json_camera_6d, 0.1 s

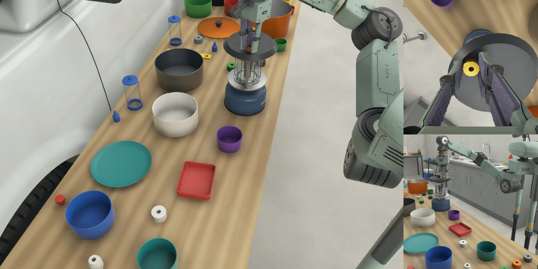R 150 -277 1062, 1 70 71, -59 -57 57, 23. Base. Camera 847, -1 -70 -71
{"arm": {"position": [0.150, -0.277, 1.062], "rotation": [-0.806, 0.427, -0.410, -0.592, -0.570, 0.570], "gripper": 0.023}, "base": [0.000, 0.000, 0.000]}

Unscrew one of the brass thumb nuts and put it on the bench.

{"arm": {"position": [0.151, -0.277, 1.062], "rotation": [-0.409, 0.652, -0.638, -0.912, -0.286, 0.294], "gripper": 0.016}, "base": [0.000, 0.000, 0.000]}
